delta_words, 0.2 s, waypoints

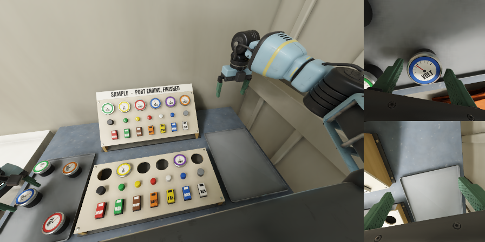R 223 338 542, 0 100 1, 98 0 18, 110. L -550 517 163, 1 100 -1, -26 0 -97, 70. Base. Head -11 44. Camera 1429, 0 69 72, 100 0 0

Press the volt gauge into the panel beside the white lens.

R right 0 L left 1 down 1 E500500
